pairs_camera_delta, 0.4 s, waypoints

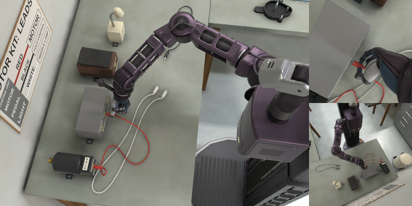R -161 55 1321, -33 92 20, 12 -17 98, 1, tips 14 30 90, 18 50 91, 5 37 55, -9 35 48, -18 35 44. Base. Camera 2079, -3 -41 -91

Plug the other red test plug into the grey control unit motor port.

position x=-8 y=-1 z=-2 rotation rx=+0.0 ry=-0.1 rz=+0.0 grip=-1 thumb thumb_x=+3 thumb_y=+18 thumb_z=-10 index index_x=+1 index_y=-18 index_z=-12 middle middle_x=+0 middle_y=+1 middle_z=-1 ring ring_x=+0 ring_y=+1 ring_z=-1 little little_x=+0 little_y=+0 little_z=-1 | base forward=+0 left=+0 turn_left=+0.0
